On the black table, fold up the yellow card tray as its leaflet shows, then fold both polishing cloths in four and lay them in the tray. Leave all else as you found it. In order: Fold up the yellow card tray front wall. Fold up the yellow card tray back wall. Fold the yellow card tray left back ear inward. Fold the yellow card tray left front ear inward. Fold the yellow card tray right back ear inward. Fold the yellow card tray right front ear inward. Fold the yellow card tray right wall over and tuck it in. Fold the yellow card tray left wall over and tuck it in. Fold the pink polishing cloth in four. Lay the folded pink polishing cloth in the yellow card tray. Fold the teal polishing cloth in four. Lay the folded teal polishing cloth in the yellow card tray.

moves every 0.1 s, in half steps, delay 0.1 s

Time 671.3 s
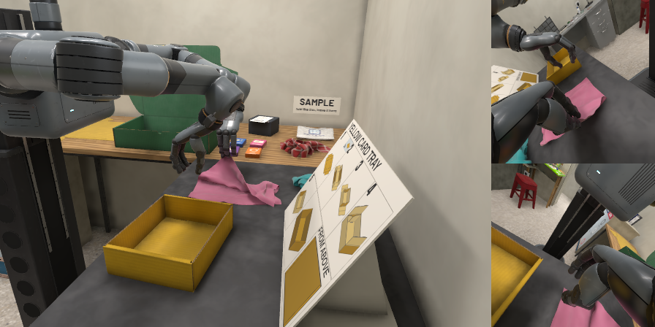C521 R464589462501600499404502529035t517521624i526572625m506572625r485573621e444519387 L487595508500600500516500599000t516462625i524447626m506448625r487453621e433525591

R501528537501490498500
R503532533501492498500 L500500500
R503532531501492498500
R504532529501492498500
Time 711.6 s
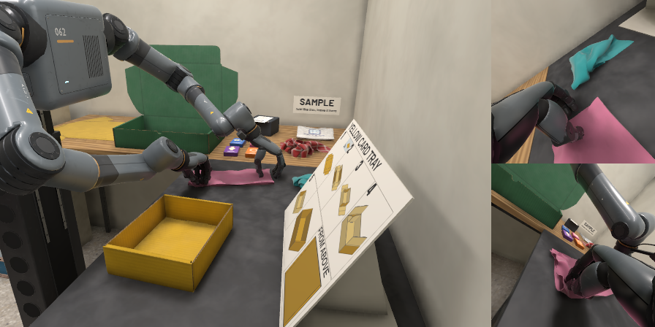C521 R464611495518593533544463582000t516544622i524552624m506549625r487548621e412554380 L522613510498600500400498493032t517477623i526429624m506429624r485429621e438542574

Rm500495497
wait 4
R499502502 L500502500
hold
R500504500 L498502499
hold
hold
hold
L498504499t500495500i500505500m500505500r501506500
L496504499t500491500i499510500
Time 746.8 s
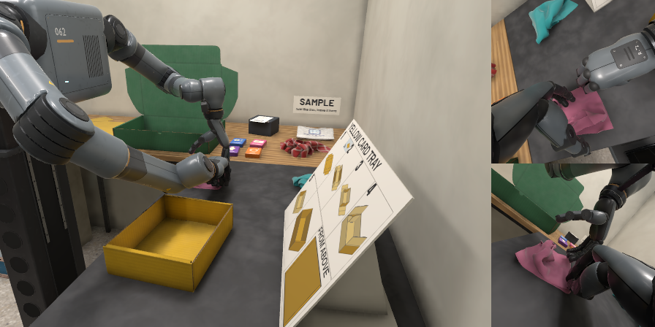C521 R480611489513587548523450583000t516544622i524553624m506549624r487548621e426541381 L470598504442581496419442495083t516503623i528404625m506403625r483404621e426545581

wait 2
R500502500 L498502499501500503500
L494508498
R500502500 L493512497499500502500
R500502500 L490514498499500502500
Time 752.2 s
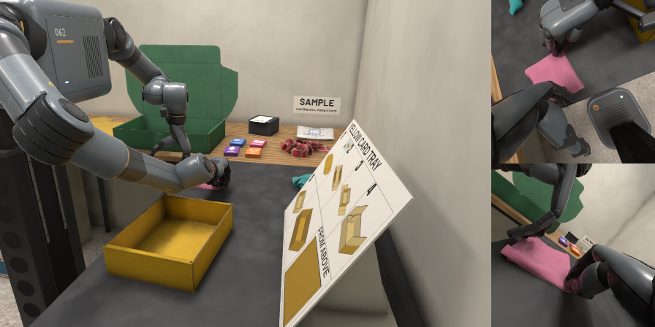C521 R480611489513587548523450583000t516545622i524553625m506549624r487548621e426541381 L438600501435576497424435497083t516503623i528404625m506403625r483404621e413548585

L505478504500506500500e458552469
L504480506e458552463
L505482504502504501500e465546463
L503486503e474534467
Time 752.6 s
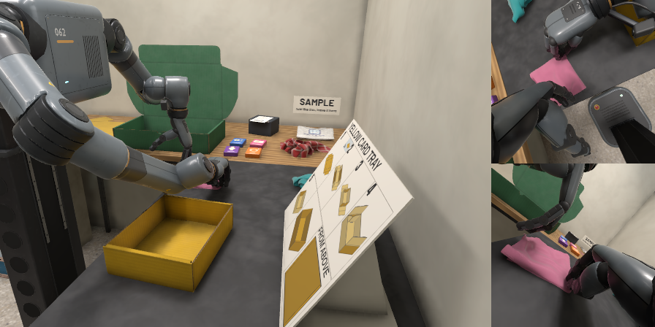C521 R480611489513587548523450583000t516545622i524553625m506549624r487548621e426541381 L439595502435576499424435500083t516503623i528404625m506403625r483404621e404558579

L501492503e486518482
L500498500500502500500e496506494
L500500500e501502498
hold
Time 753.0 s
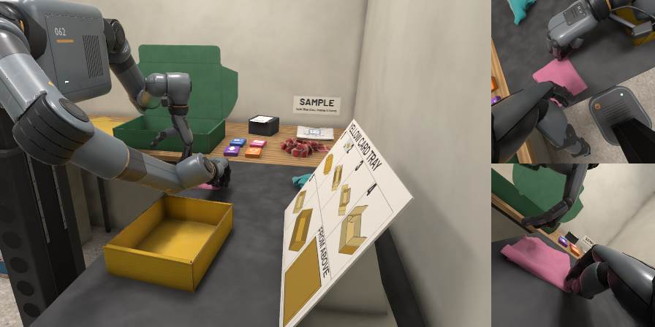C521 R480611489513586548523450583000t516545622i524553625m506549624r487548621e426541381 L439594502435576500424435501083t516503623i528404625m506403625r483404621e402561576

L504500501
L521500506500500496500
L541500511500500489500
L548502514500500487500
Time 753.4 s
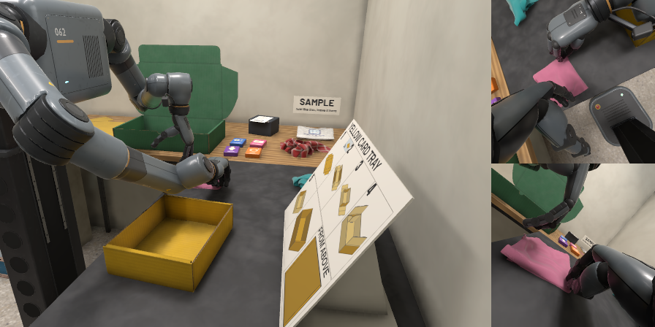C521 R480611489513586548523450583000t516545622i524553625m506549624r487548621e426541381 L442594503436577500423436501083t516503623i528404625m506403625r483404621e403560577

L548502516500500487500
L544502512500500487500
L541504511500500487500
L535508509500500487500
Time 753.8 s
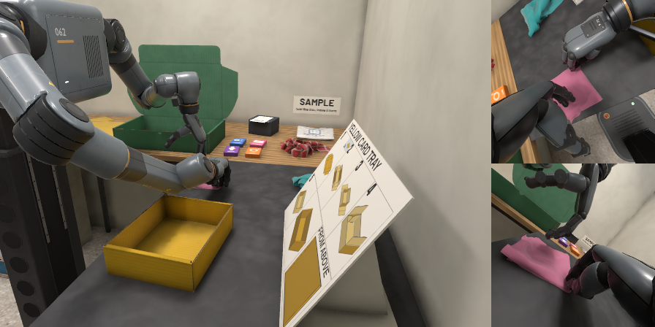C521 R480611489513587548523450583000t516545622i524553625m506549624r487548621e426541381 L453595506444583501417444501083t516503623i528404625m506403625r483404621e406559578

L533508508500500487500
L528508506499500487500
L522510504499500487500
L516516504500500489500
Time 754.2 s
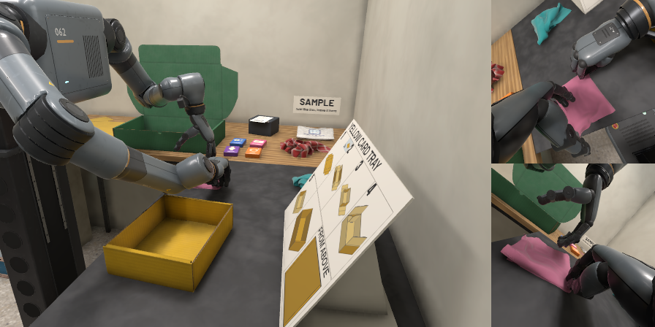C521 R480611489513586548523450583000t516545622i524553625m506549624r487548621e426541381 L460597507451587500413451501083t516503623i528404625m506403625r483404621e406558579

L515520501500500489500
L513526500500498489500
L508532501500498489500
L506532500499500491500
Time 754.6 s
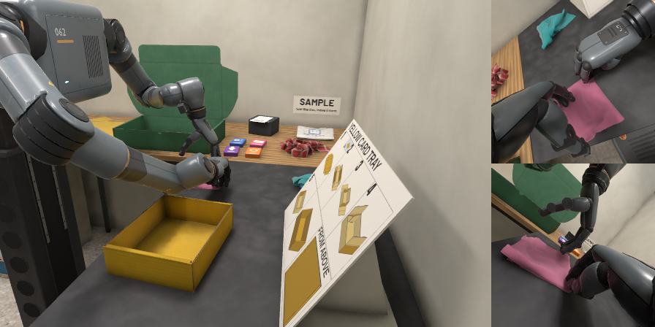C521 R480611489513587548523450583000t516545622i524553625m506549624r487548621e426541381 L463602508458591500409458501083t516503623i528404625m506403625r483404621e404558579

L506528500501500492500
L506518500
L510506502499500497500
L514500503
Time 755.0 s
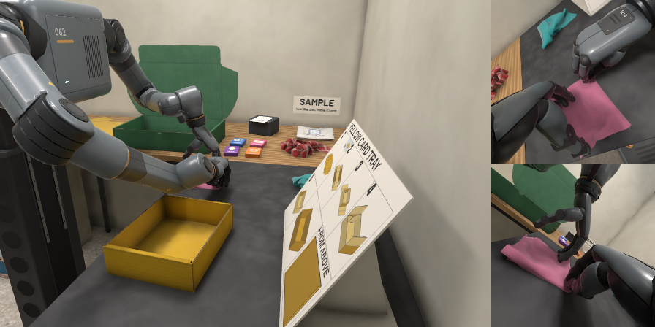C521 R480611489513587548523450583000t516545622i524553625m506549624r487548621e426541381 L464607508462593501407462501083t516503623i528404625m506403625r483404621e403558579

L514500503
L512500502
L512500502
L515500501
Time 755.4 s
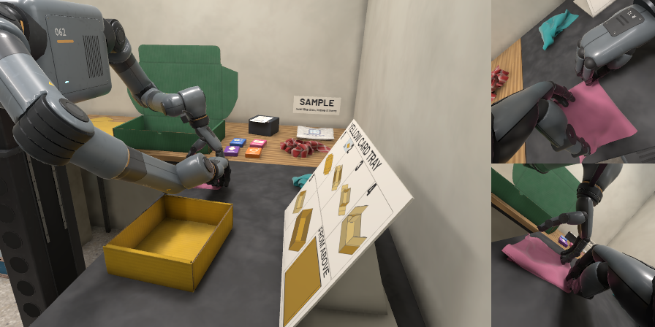C521 R480611489513587548523450583000t516545622i524553625m506549624r487548621e426541381 L467607508463593500407463501083t516503623i528404625m506403625r483404621e404558579

L515500501
L512500502
L510500502
L508500501
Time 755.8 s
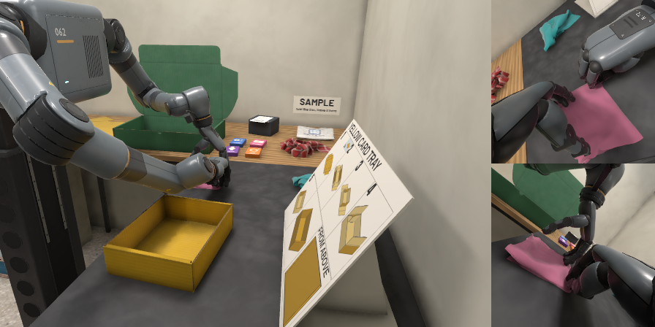C521 R480611489513586548523450583000t516545622i524553625m506549624r487548621e426541381 L470607509463593500407463501083t516503623i528404625m506403625r483404621e406558579

L507500503
hold
L502500501
hold
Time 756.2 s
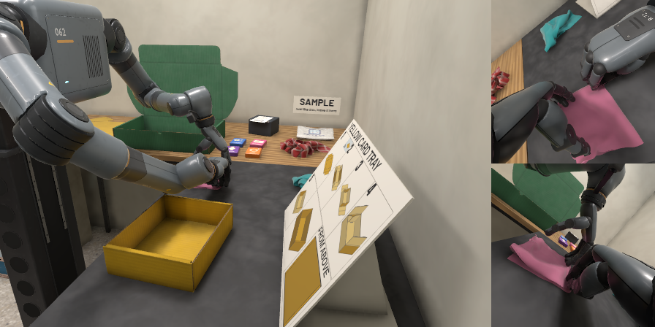C521 R480611489513586548523450583000t516545622i524553625m506549624r487548621e426541381 L471607509463593500407463501083t516503623i528404625m506403625r483404621e406558578

hold
L504500500
L508500501
L510500502500502500500
L510500502
L510500502500502500500
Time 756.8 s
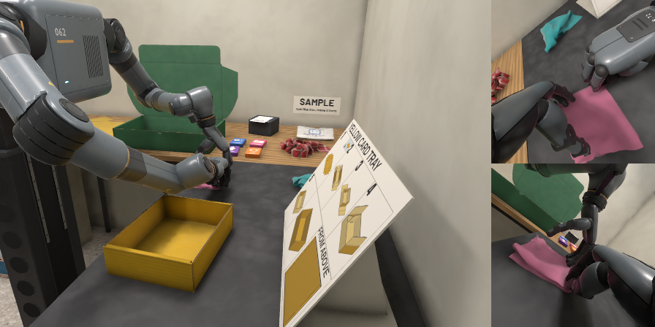C521 R480611489513586548523450583000t516545622i524553625m506549624r487548621e426541381 L473607509463593500407463502083t516503623i528404625m506403625r483404621e408558578

L508500501500502500500
L508502501500502500500
L508502501500502500500
L508500501500502500500
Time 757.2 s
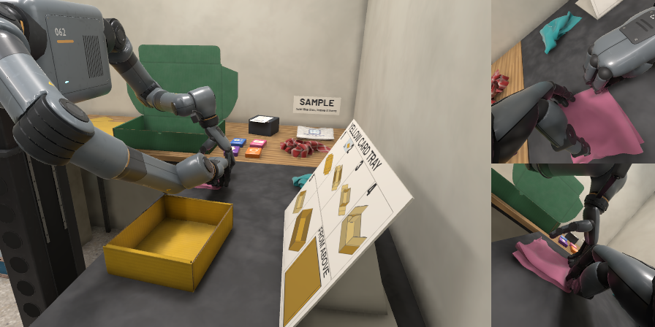C521 R480611489513586548523450583000t516545622i524553625m506549624r487548621e426541381 L474607510463593501407463503083t516503623i528404625m506403625r483404621e409558578

L506500500
L504502500
L502504501
L500504500
